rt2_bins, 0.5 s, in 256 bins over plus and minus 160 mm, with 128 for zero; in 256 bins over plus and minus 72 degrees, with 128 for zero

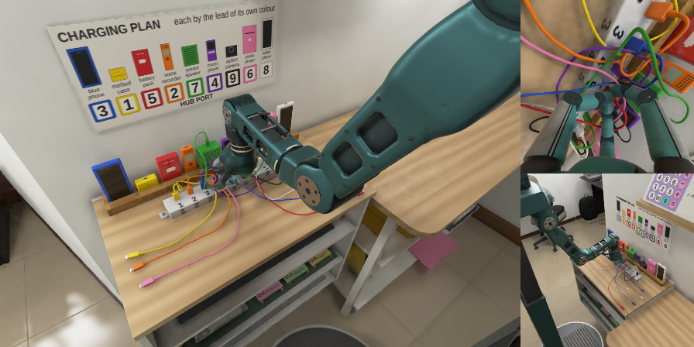R 556 22 57, 56 3 -83, 83 0 56, 4, tips 0 2 144, 12 7 151, -13 8 151. Base. Camera 10 283 592, 61 -42 -67, -55 -83 1

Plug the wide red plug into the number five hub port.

0 128 128 125 129 128 128 224 128 128 128 127 128 128 128 128 128 128 128 128
